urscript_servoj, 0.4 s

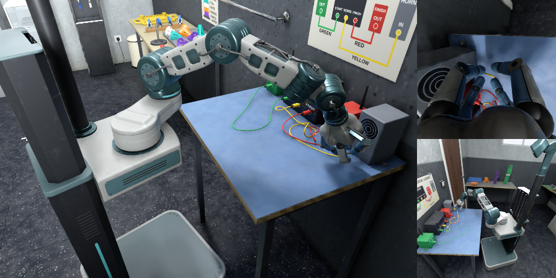R joints -27 95 56 63 -30 37 -164, 559 -399 54, 48 -12 -87, -41 84 -35, 23, tips 0 -16 158, 26 0 158, 0 26 158, -18 0 158. Torso joints 539. Base. Camera -185 -718 614, 47 66 -58, 80 -60 -4
servoj([-0.4790, 1.6568, 0.9856, 1.1022, -0.5280, 0.6504, -2.8693])
rq_move(218)
set_thumb([0.000, -0.016, 0.158])
set_index([0.026, 0.000, 0.158])
set_middle([0.000, 0.026, 0.158])
set_ring([-0.018, 0.000, 0.158])
set_torso([0.539])
set_base([0.000, 0.000, 0.0000])

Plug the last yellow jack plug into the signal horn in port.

servoj([-0.4604, 1.6221, 1.0160, 1.0825, -0.5138, 0.6348, -2.8673])
set_middle([0.000, 0.027, 0.158])
set_ring([-0.019, 0.000, 0.158])
